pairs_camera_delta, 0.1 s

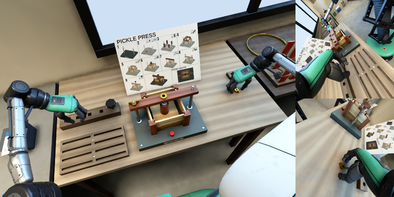R 464 -48 953, 10 58 81, -98 19 -2, 44, tips 15 18 125, 24 77 125, 7 77 125, -10 40 66, -21 39 59. L -277 84 714, 10 58 81, -97 23 -5, 19, tips 15 -30 125, 24 -64 125, 7 -64 125, -9 -40 66, -22 -39 59. Base. Camera 796, -10 -58 -81

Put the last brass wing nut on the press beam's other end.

R: position x=+0 y=+0 z=+0 grip=-5 thumb thumb_x=+0 thumb_y=+4 thumb_z=+0 index index_x=+0 index_y=-2 index_z=+0 middle middle_x=+0 middle_y=-3 middle_z=+0 ring ring_x=+0 ring_y=+0 ring_z=-1 little little_x=+0 little_y=+0 little_z=-1 | L: position x=+0 y=+0 z=+0 grip=-1 thumb thumb_x=+0 thumb_y=+0 thumb_z=-1 index index_x=+0 index_y=+0 index_z=+0 middle middle_x=+0 middle_y=+0 middle_z=+0 ring ring_x=+0 ring_y=+0 ring_z=+0 little little_x=+0 little_y=+0 little_z=+0 | base forward=+0 left=+0 turn_left=+0.0
